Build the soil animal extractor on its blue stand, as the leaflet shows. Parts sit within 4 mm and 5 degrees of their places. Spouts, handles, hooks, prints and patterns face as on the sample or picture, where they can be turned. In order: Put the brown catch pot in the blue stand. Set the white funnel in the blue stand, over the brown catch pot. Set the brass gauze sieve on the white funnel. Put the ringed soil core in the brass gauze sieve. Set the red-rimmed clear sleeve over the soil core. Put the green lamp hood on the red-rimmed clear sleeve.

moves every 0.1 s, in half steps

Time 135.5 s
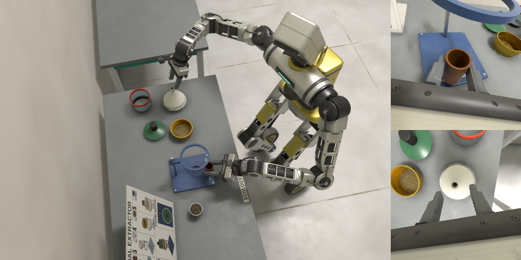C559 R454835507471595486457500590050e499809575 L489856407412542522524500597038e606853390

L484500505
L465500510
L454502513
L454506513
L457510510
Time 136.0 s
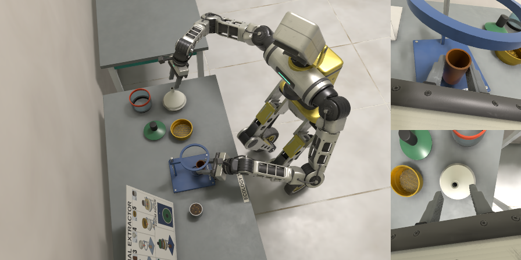C559 R454835507471595486457500590050e499809575 L478857410412542522524500597038e597853393

L463514511499498498500
L479514506
L493514501
L500516500
L500514500
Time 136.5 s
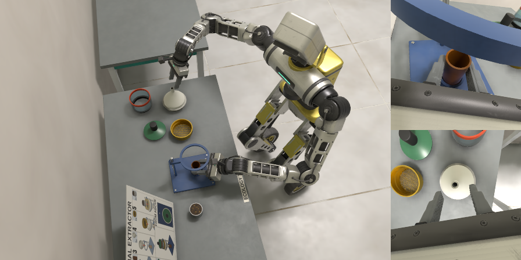C559 R454835507471594486457500590050e499809575 L474861410412543521523500597038e593854396

L500510500
hold
hold
R495516496 L502502499500500500521
R492532493
R489540493 L500500500
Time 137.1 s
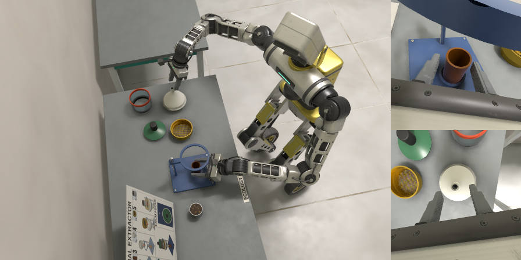C559 R453838506471595486457500590050e499810575 L474862410412542521523500597059e593854396

R488542491 L503498500
R488538494 L519494495
R492530496500500500460 L537492489
R495516496500500500460 L550488489
R499506498500500500460 L557484486502502499500
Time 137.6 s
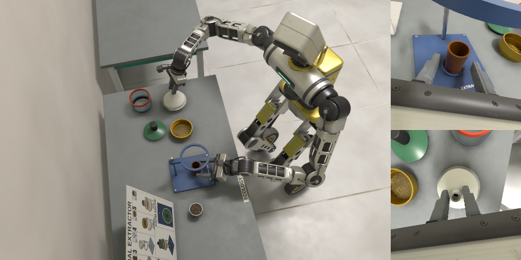C559 R450847505471595486457500590016e499813574 L482860409412542521523500597059e600854394

L556478481510502497500
R500498500 L552472479521500494496
R500480500 L541472484529500492500
R503456498 L529476485534500491496
R507430487492502493500 L522476486535500493500
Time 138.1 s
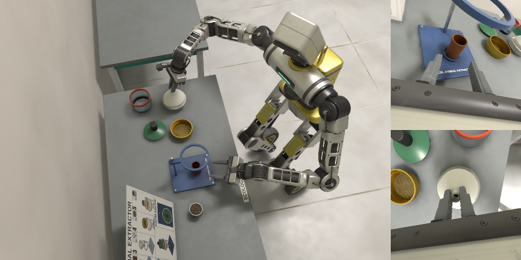C559 R450842505471595486457500590015e498812573 L494853404414542530523479595051e611851387

R513418475485506487500 L519476488535500493497
R519426465480506480500 L517476489534498491500
R521444458474506477500 L517476489534498491497
R522460453473508475500 L516474488534500491500
R525466450473508475500 L516474488534500491497
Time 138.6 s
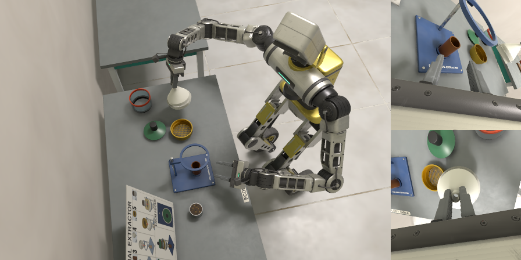C559 R456825495487594468465526590015e493810566 L500846401417536543519447583045e613849385

R525472448473508475500 L516472488535500493500
R525476448473508475500 L514474489535500493496
R527480446473508475500 L513472487534500491500
R525484445472508477500 L513472487534500491497
R525484445470508475500 L511470489534500491500
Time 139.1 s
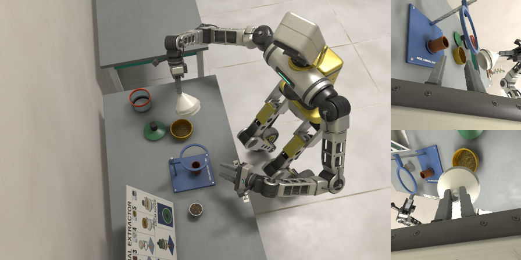C559 R463818480505583445482555581015e491814560 L504839397419526553514422560035e614848384

R525484445472508474500 L511470489534500491496
R525486445473508475500 L511468489534500491500
R525488445473508475500 L509468488535498493500e496504505
R527486446473508475500 L507468489535498493500
R527488446473508475500 L508468491534500491500
